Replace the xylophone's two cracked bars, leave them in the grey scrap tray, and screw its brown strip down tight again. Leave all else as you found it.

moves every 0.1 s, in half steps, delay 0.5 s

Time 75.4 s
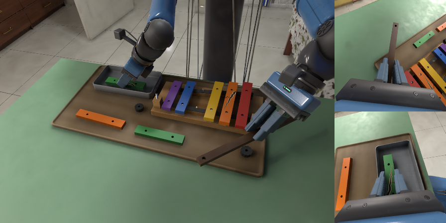C548 R455622397440578519531500595025e494567465 L539606326443578473457500590017e593561420

hold
hold
hold
R501486502
R502470499
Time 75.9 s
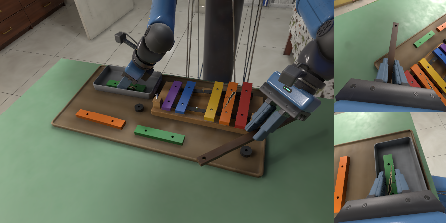C548 R455624397440578519531501595030e494567465 L539606326443578473457500590017e593561420

R504446491496500502500
R508426480491500505500
R520420456486500503500
R531428430483500502512
R540448409488500499500
R546472399495500496500
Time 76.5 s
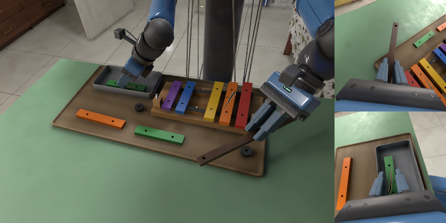C548 R455620397440578519531501595030e494567465 L539606326443578473457500590017e593561420

R549490395497500495500
R549502395497500495500
R549518400501500493500
R546532406503500492500
R535548430510500493500
